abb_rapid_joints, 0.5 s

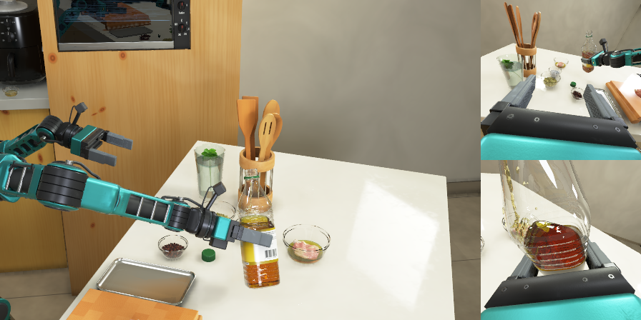R joints 31 114 -65 100 4 -34 -91, 368 -738 1045, 62 -71 -33, -54 -69 48, 77. L joints 51 -6 -61 103 -150 47 18, 394 -261 1113, 34 -93 -17, -94 -34 0, 94. Torso joints 206. Camera -664 -1375 1877, 73 50 -46, 58 -82 3
T_ROB_R: MoveAbsJ [31.5,114.0,-65.2,100.2,3.6,-34.2,-90.5], vmax, fine, tool0;
T_ROB_R: g_MoveTo 76.7;
T_ROB_L: MoveAbsJ [51.1,-5.5,-60.5,103.3,-149.7,47.0,18.0], vmax, fine, tool0;
T_ROB_L: g_MoveTo 94.0;
Set_torso [205.7];

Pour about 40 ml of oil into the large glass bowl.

T_ROB_R: MoveAbsJ [59.0,123.1,-86.8,105.7,-24.0,-9.1,-73.9], vmax, fine, tool0;
T_ROB_R: g_MoveTo 67.4;
T_ROB_L: MoveAbsJ [51.1,-5.5,-60.5,103.5,-149.7,47.1,18.1], vmax, fine, tool0;
